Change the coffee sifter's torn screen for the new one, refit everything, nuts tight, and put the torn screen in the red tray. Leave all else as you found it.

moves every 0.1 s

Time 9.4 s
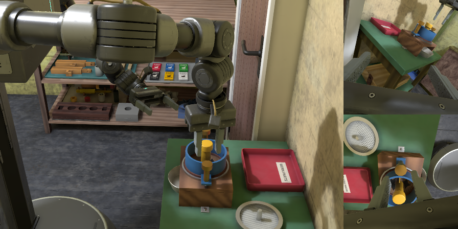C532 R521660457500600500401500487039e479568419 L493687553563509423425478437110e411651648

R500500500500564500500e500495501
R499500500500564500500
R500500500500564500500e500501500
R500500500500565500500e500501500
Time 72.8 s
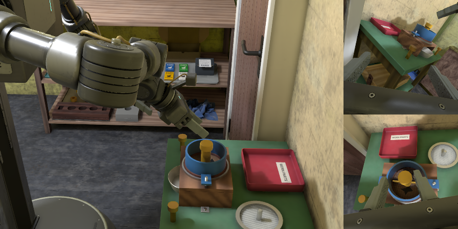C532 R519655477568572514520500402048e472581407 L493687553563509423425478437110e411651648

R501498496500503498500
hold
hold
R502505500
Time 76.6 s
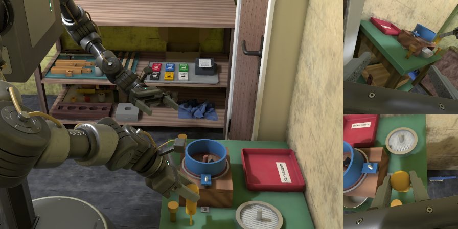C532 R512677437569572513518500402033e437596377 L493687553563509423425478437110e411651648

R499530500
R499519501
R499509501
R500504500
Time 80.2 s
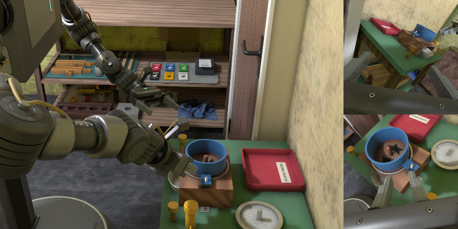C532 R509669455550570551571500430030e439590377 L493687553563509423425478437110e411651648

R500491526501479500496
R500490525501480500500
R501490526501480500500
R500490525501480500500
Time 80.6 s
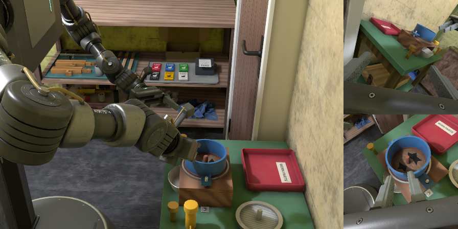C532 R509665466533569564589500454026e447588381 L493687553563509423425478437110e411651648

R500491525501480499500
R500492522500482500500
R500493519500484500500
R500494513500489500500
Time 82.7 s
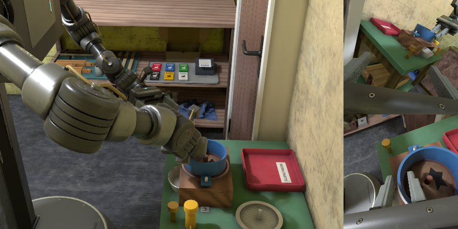C532 R510676481512569571599500483026e461594395 L493687553563509423425478437110e411651648

hold
R499500500500499500473
hold
hold
hold
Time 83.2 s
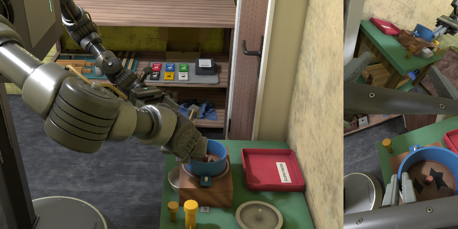C532 R510676482512569572599500484007e462594395 L493687553563509423425478437110e411651648

R500500499
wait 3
R500494499
R500487499
R501472499500501499500
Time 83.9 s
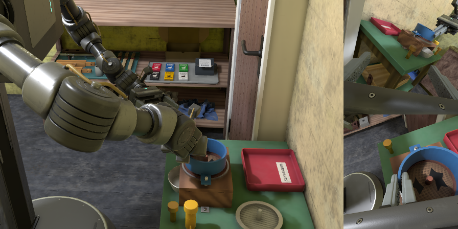C532 R509675481511569572599501484007e461593395 L494687553563509423425478437110e411651648

R501461500
R502453502500505499500
R504454507501509500500
R511469517500515500500
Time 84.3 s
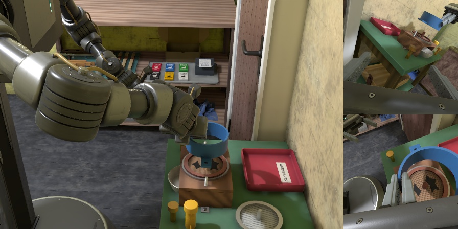C532 R510659482516569571598500478007e459585391 L493687553563509423425478437110e411651648

R518487529500519500500
R522503539500520499500e522509524
R524509543500521499500e527512532
R525511544500522499500
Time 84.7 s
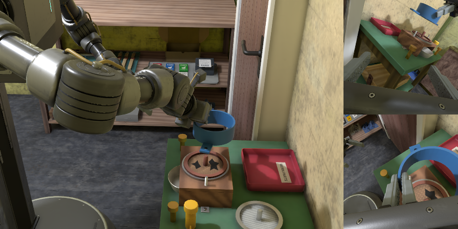C532 R518658495533569564589500454007e466587399 L494687553563509423425478437110e411651648

R524512543500522500500
R524512543500522499500
R524512543500522499500
R524512543500522499500
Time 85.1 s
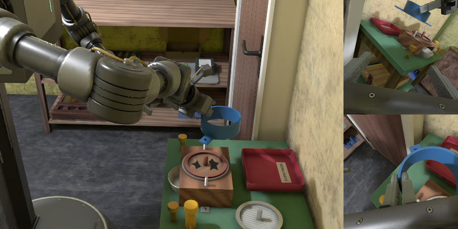C532 R527662510550569553573500431007e476593416 L493687553563509423425478437110e411651648

R524512542500522499500
R521515538500521499500
R519520533499521500500
R515526526499522500500
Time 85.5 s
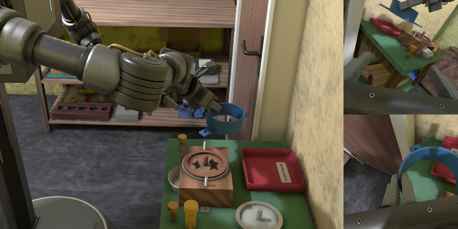C532 R535668525562569537551500414007e483600437 L493687553563509423425478437110e411651648

R513531521499522500500
R509535514500522499500
R506539507500521499500
R502540502499519499500
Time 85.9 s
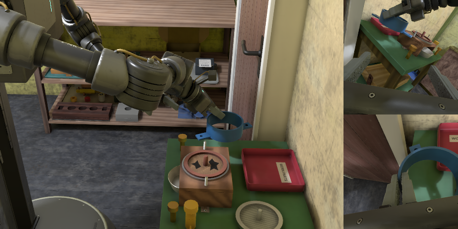C532 R539680531570569519525501403007e482611455 L493687553563509423425478437110e411651648

R501538499499516500500
R500530498499511500500
R499521498
R499510499
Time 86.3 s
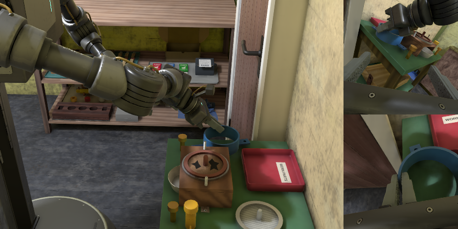C532 R540691531572569507510500400007e478619464 L493687553563509423425478437110e411651648

hold
hold
hold
R500502499
R500504499
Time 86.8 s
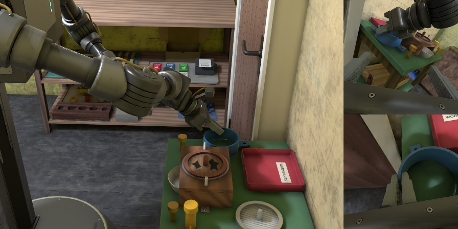C532 R540694531572569507509500400007e478620464 L493687553563509423425478437110e411651648

R499506499
R499505500
R499503500
R500502500
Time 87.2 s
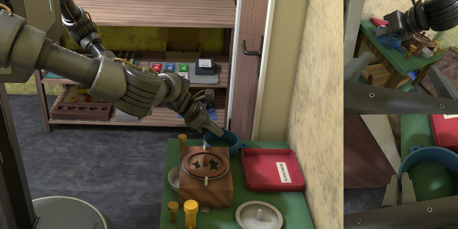C532 R539695531572569507509500400007e478620465 L493687553563509423425478437110e411651648

hold
hold
R500502500500500500520
hold
hold
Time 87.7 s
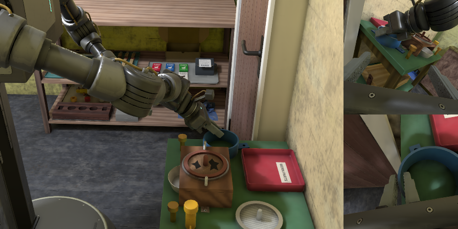C532 R539696531572569507509500400021e478620465 L493687553563509423425478437110e411651648

hold
hold
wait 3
R499496500
R497490499
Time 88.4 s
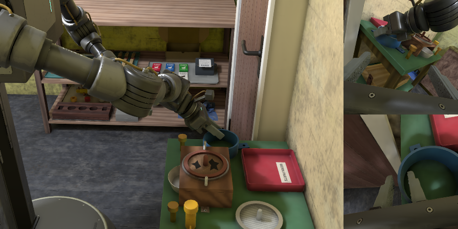C532 R539696531572569507509500400027e478620465 L493687553563509423425478437110e411651648

R494479498500499500500
R490470495
R487467483500497500500e505488469
R484470470500495500503
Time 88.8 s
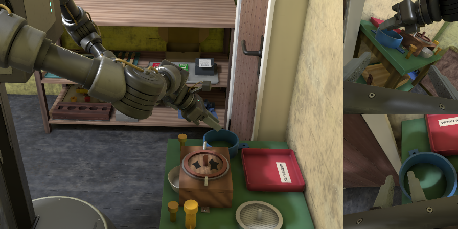C532 R536686529572569508511500401027e479618458 L493687553563509423425478437110e411651648

R484476457500494500500
R484480451500494500504
R484483448500494500500
R484484448500494500500
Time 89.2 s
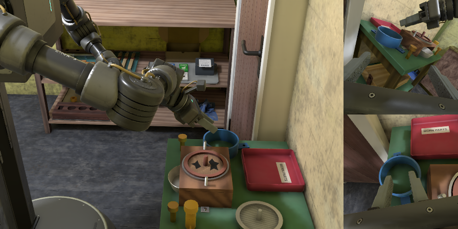C532 R530677512572568514519500402031e479612437 L493687553563509423425478437110e411651648

R483484448500493500500
R484484448500494500500
R484484448500494500500
R484484450500494500503
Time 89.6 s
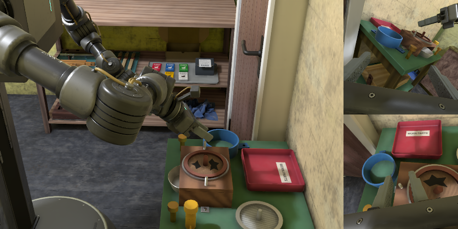C532 R525672495571568519526500403031e472604414 L493687553563509423425478437110e411651648

R485486455500494500500
R488488463500495500500e474484459
R492492473
R495494483500498500500
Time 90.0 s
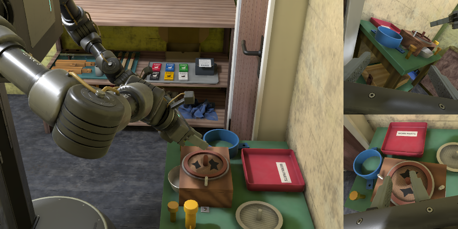C532 R519667478569568524533500406034e462598398 L493687553563509423425478437110e411651648

R498497492
hold
hold
R502505501
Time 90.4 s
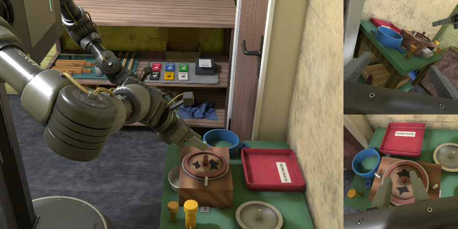C532 R519666476569568525534500406034e460598395 L493687553563509423425478437110e411651648

R503511501
R506522502
R509529503
R509531504
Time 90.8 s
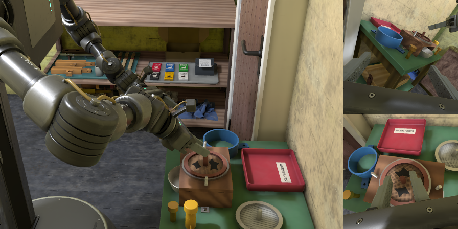C532 R520671476569568525534500406034e460603397 L493687553563509423425478437110e411651648

R508525503
R506518502
R504512501
R502506501
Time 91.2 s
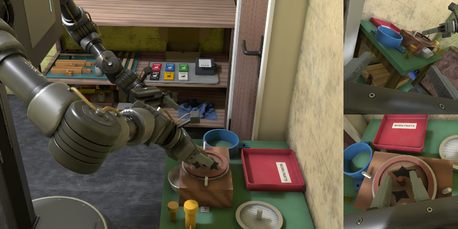C532 R523681477569568525534500406034e460608400 L493687553563509423425478437110e411651648

hold
hold
R500500500500500500466
hold
hold
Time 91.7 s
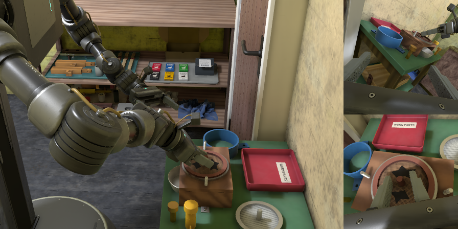C532 R524681477569568524534500406031e460608400 L493687553563509423425478437110e411651648

hold
hold
hold
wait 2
R500494500
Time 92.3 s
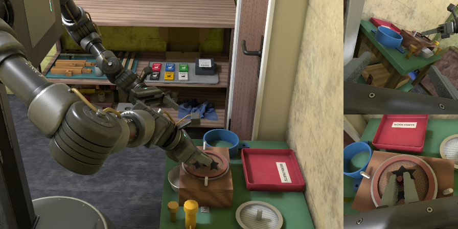C532 R524681477569568525534500406012e460608400 L493687553563509423425478437110e411651648

R500486500e503489498
R503473501e506481498
R508465502500501500500e510476501
R526474506500502500500e516483512
